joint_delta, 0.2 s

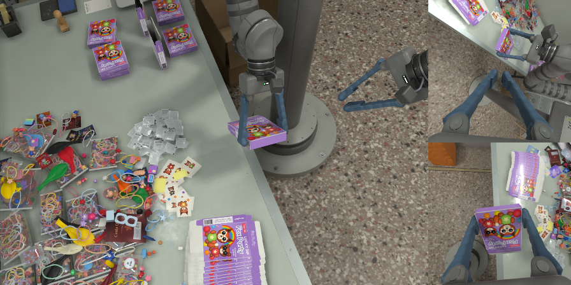R joints 24 -7 -6 118 114 144 99, 574 -176 184, 53 1 -85, 36 -90 22, 101. L joints 66 19 -42 78 133 -120 42, 574 7 306, -17 -65 -74, -72 -43 54, 10. Camera 1079 -239 1013, -51 -6 -86, 2 100 -8

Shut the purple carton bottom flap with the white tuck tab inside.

R522499528461442536547487 L499516502502518489497500
